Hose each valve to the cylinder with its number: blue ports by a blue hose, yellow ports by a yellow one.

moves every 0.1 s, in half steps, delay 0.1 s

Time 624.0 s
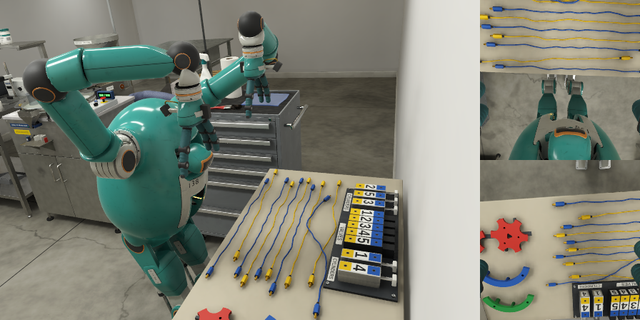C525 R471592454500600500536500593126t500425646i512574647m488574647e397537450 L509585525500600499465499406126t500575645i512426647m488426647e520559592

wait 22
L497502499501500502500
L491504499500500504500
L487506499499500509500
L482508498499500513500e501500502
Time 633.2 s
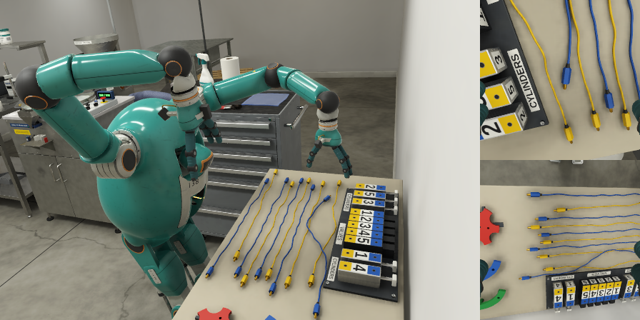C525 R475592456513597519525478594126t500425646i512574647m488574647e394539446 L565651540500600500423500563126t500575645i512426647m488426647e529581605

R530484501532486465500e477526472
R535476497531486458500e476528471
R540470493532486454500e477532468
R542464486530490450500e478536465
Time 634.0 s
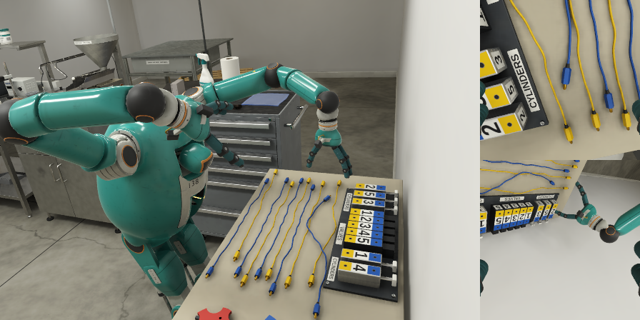C525 R494578451563551559480437575126t500425646i512574647m488574647e385553433 L565651540500600500423500563126t500575645i512426647m488426647e529581605

R552468423521520441500e494556462
R554482409519528448500e500560461
R555498401515534456500e507560463
R556518393514540463500e515560465
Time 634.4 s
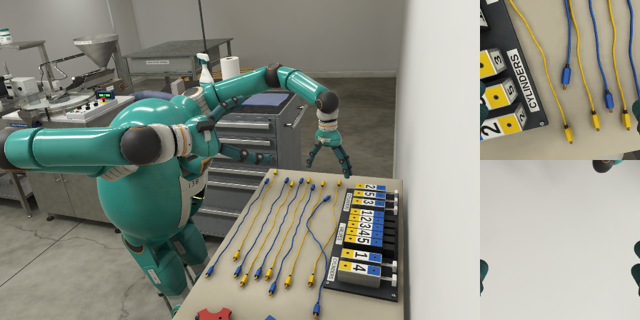C525 R506571434585511552466437570126t500425646i512574647m488574647e384565424 L565651540500600500423500563126t500575645i512426647m488426647e529581605

R558546393512544474500e522560466
R559572397508546486500e529560468
R560600409504544500500e534558472
R561626430501540515500e542554476
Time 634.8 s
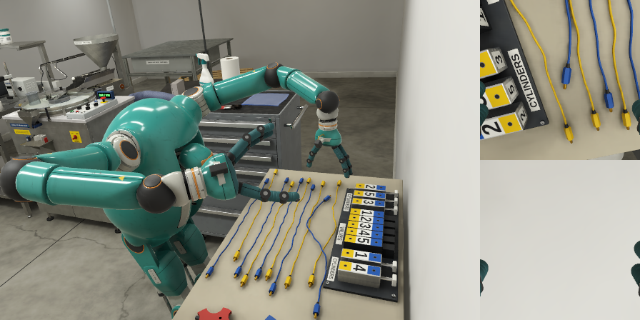C525 R519582411597494522479437575126t500425646i512574647m488574647e388579417 L565650540500600500423500563126t500575645i512426647m488426647e529581605

R560650450499534526500e552552478
R555664477497526537500e557548481
R550682503506518549500e562548489
R538670522520512552500e560540495
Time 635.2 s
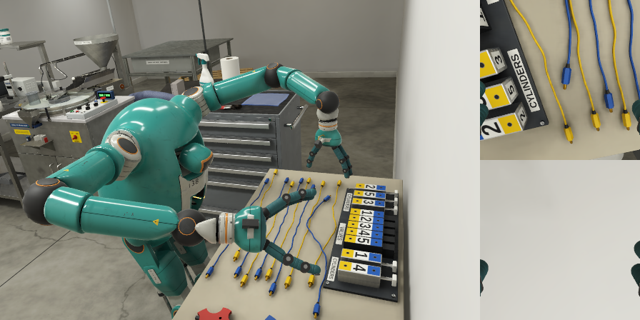C525 R532617403599517501510436576126t500425646i512574647m488574647e399590412 L565651540500600500423500563126t500575645i512426647m488426647e529581605

R527644526538514550500e561532496
R522624524556522552500e562528500
R522598513560532552500e572518505
R519582506551534551500e576512510
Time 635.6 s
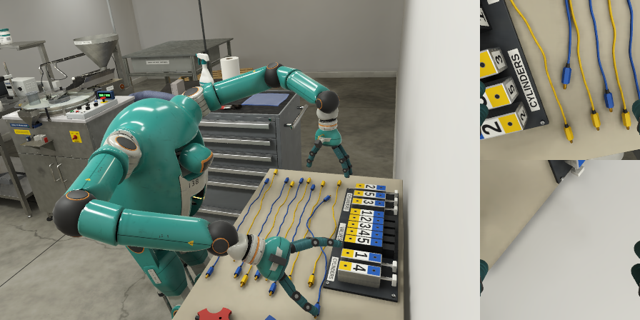C525 R537645407587548500540427556126t500425646i512574647m488574647e413598411 L565650540500600500423500563126t500575645i512426647m488426647e529581605

R515562501540534549500e576504514
R511546500530532546500e575498517
R506534504523530545500e572494520
R502520510519528544500e569490523
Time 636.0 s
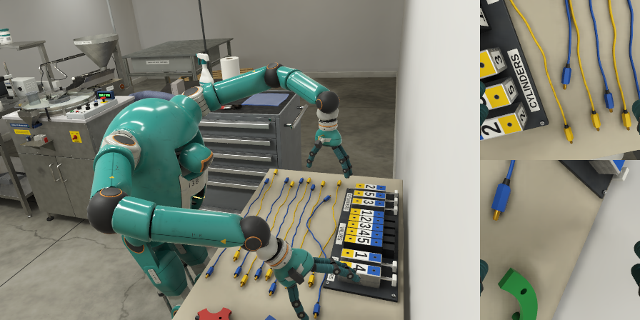C525 R540661408560580501579440515126t500425646i512574647m488574647e429599413 L565651540500600500423500563126t500575645i512426647m488426647e529581605

R499504513515526539500e566486527
R496498517512526538500e562484528
R496488517511524534500e556480530
R493488520508522533500e552482530
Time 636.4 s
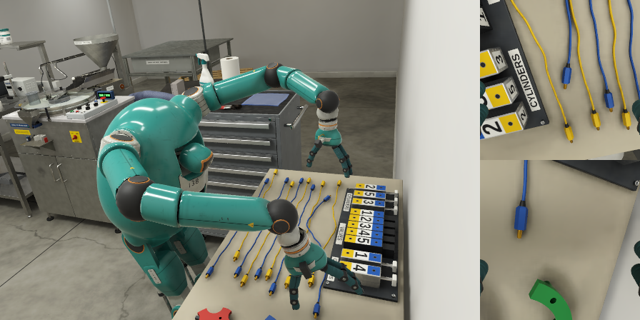C525 R539662410538593500593463495126t500425646i512574647m488574647e443597419 L566650540501600500423501563126t500575645i512426647m488426647e528581605

R493474520506522528500e545478528
R490476519503520525500e538482526
R492472518502516523500e533482526
R493474515503514520500e531484525
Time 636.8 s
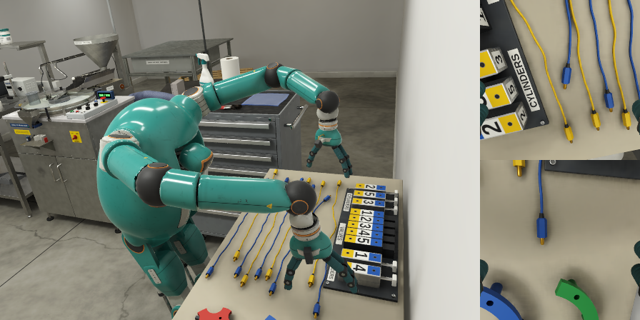C525 R536657415515599500596486477126t500425646i512574647m488574647e453592425 L565650540500600500423500563126t500575645i512426647m488426647e528581605

R495476515502514516500
R496474512500510513500
R493482511500508511500
R496488508500506506500
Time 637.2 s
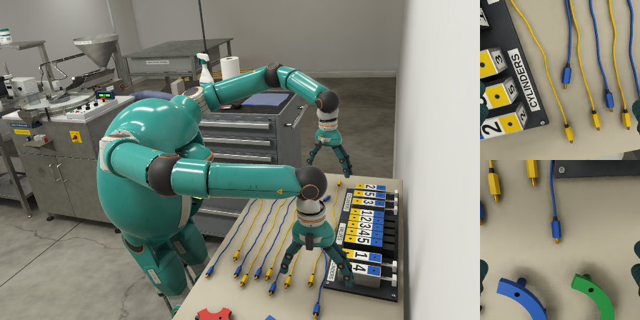C525 R535652417504600500595497469126t500425646i512574647m488574647e459589429 L566650540500600500423500563126t500575645i512426647m488426647e529581605

R497492503500504504500
hold
hold
hold
R501504502t500506500i500494500m500494500 L500504500t500494500i500506500m500506500
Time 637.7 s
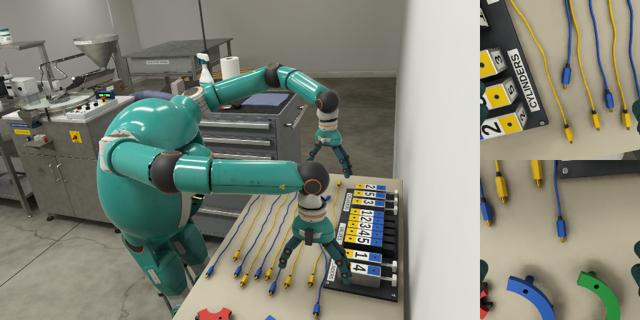C525 R534650418500600500594500465126t500425646i512574647m488574647e460589431 L565651540500600500423500563126t500575645i512426647m488426647e529581605

R501510502t500512500i500488500m500488500 L500508500t500488500i500512500m500512500
R500514500 L500514500t500488500i500512500m500512500
R500518500t500510499i500489499m500489499 L500518500t500490500i500511500m500511500
R500524500t500507500i500489500m500489500 L500524500t500493500i500511500m500511500
